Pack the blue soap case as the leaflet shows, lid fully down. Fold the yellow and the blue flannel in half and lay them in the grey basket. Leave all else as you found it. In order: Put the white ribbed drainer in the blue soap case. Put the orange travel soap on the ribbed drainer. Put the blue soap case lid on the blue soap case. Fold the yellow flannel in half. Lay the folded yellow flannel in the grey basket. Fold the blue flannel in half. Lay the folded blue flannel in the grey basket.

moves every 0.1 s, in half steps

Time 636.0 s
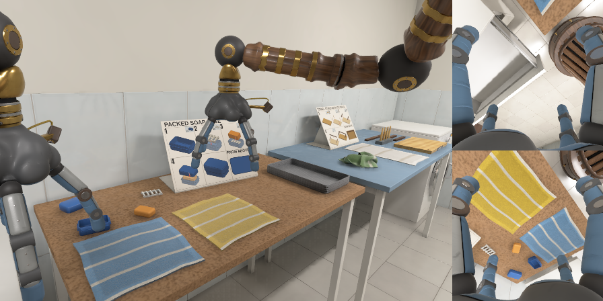C516 R503559443500600500427500432196t500390679i609500679m500609679r391500679e605494420 L429565337500600500573500568195t500610679i610500679m500390679r390500679e447505234

R502498498 L502498498
R502504498 L502504498
R502518498e496516501 L502518498e499518504
R502532500e497534503 L502532500e497534505
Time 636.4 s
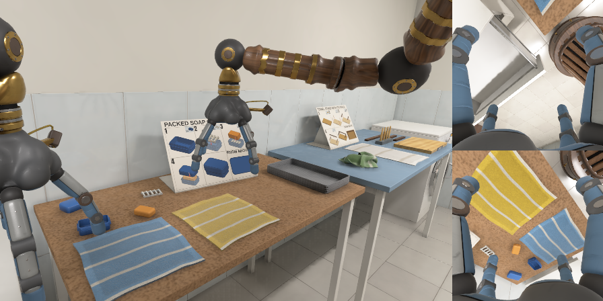C516 R503562443500600500427500432196t500390679i609500679m500609679r391500679e605496420 L429568337500600500573500568195t500610679i610500679m500390679r390500679e447506234

R502534500e497538503 L502534500e495540505
R502522500e497526503 L500522498e497528505
R502508498
L502500498
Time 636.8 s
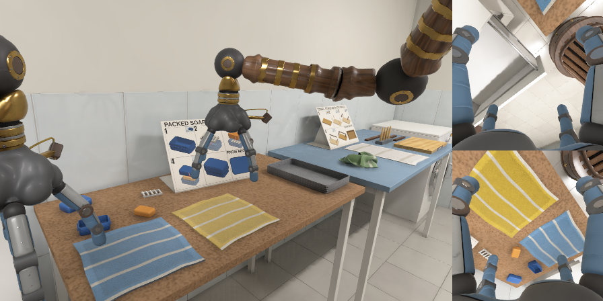C516 R503566443500600500427500432196t500390679i609500679m500609679r391500679e605502420 L429572337500600500573500568195t500610679i610500679m500390679r390500679e447512235

hold
hold
hold
B501500499
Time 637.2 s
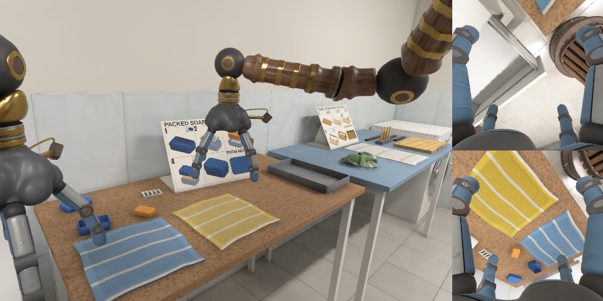C516 R503566443500600500427500432196t500390679i609500679m500609679r391500679e605502420 L429572337500600500573500568195t500610679i610500679m500390679r390500679e447512235

B505497496
B511493491
L502500502 B519489485
B526485479
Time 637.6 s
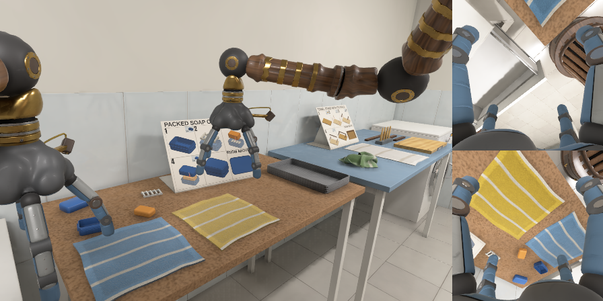C516 R507565451500600500425500434196t500390679i609500679m500609679r391500679e607501424 L429572348500600500575500566195t500610679i610500679m500390679r390500679e445512243

B532481474
B537478470
B541476466
B543474464
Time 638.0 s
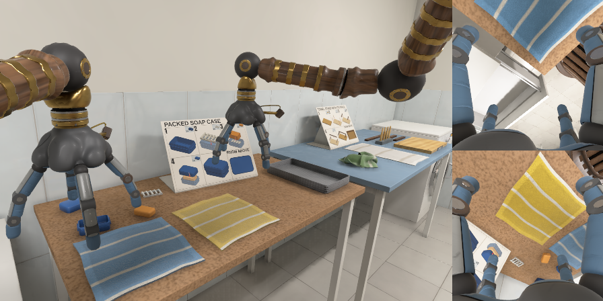C516 R519566476500600500419500442196t500390679i609500679m500609679r391500679e616501438 L432572380500600500581500558195t500610679i610500679m500390679r390500679e437512272

B545472462
B546472461
B546472461
B544473463
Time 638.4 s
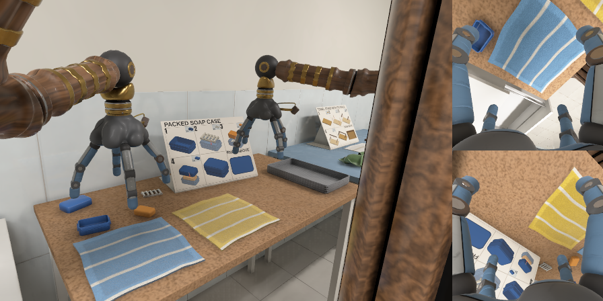C516 R538566503500600500412500452196t500390679i609500679m500609679r391500679e629502454 L440572419500600500588500548195t500610679i610500679m500390679r390500679e433512310

B541475466
B538478469
B533480472
B528483476
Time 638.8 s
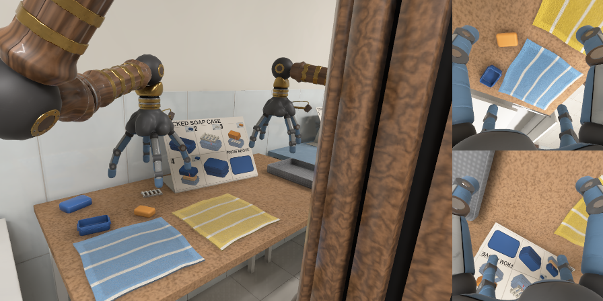C516 R555566523500600500408500460196t500390679i609500679m500609679r391500679e642502466 L449572448500600499592500540195t500610679i610500679m500390679r390500679e432512342

B521487482
B515492488
B507496494
hold
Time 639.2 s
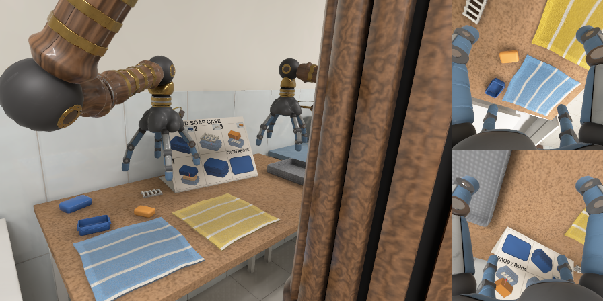C516 R561566529500600499407500463196t500390679i609500679m500609679r391500679e648502471 L453572458500600499593500537195t500610679i610500679m500390679r390500679e433512355

hold
hold
hold
hold
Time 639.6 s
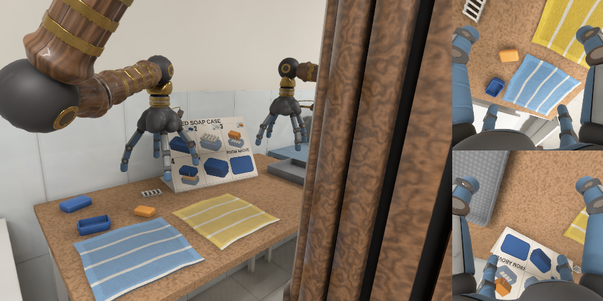C516 R560566528500600500407500463196t500390679i609500679m500609679r391500679e647502471 L453572457500600500593500537195t500610679i610500679m500390679r390500679e433512355

L489514523500510500500t500497500i496500500m500503500r504500500
L472528543500520500500t500491500i491500500m500509500r509500500
L463538555500526500500t500488500i488500500m500512500r512500500
L458544562502530500500t500490500i489500500m500511500r511500500e473472565
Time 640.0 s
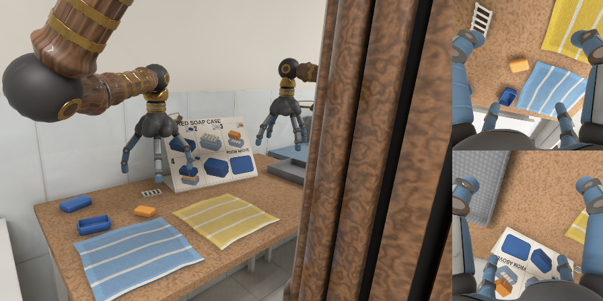C516 R561566529500600500407500463196t500390679i609500679m500609679r391500679e647501471 L447579467500600499597500522179t500599679i599500679m500401679r401500679e430510363

L455544567502532500500t500492500i489500500m500511500r511500500e472466569
L454544569502534502500t500495500i489500500m500511500r511500500e479468574
L456544569502532502500t500495500i489500500m500511500r511500500e485470575
L456544569502532502500t500494500i489500500m500511500r511500500e492470577
